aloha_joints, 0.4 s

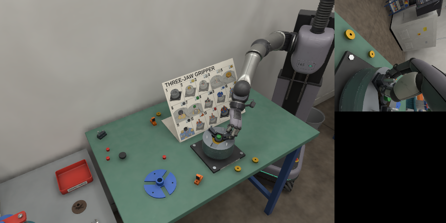R joints 108 15 26 38 -30 -29 -33, 744 -211 961, 21 -30 -93, 87 48 4, 11, tips 13 27 104, 20 51 105, 6 51 105, -8 36 46. Torso joints 753. Base. Camera 1496 -44 1721, -65 -41 -64, -50 87 -5
[1.881, 0.256, 0.448, 0.669, -0.520, -0.514, -0.568, 0.14, 0.013, 0.027, 0.104, 0.020, 0.051, 0.105, 0.006, 0.051, 0.105, -0.008, 0.036, 0.046, 0.753, 0.000, 0.000, 0.000]

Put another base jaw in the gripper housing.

[1.908, 0.263, 0.414, 0.747, -0.538, -0.441, -0.532, 0.00, 0.015, 0.046, 0.097, 0.018, 0.038, 0.101, 0.004, 0.042, 0.101, -0.008, 0.036, 0.046, 0.753, 0.000, 0.000, 0.000]
